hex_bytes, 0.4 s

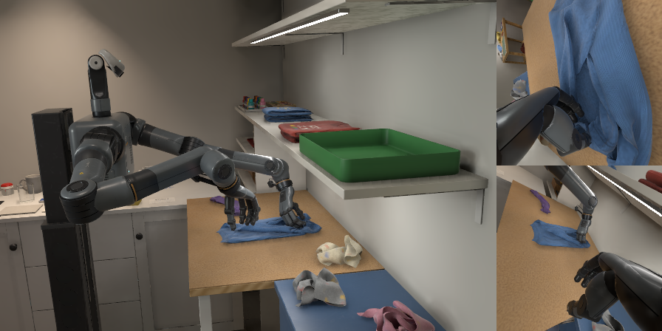R -46 460 1279, -1 100 0, 58 0 81, 37, tips 17 20 124, 26 73 125, 6 73 125, -15 73 121. L 175 600 1658, 67 74 6, 42 -44 80, 33, tips 18 -23 123, 26 -72 124, 6 -72 124, -15 -70 121. Base. Camera 1463, -1 22 98, 100 4 0

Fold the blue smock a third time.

8008008008008008009EB8008008008008008008008008008008008007F68197AF800800800A3A7F87EE8017F780C802800800800800800800800800800
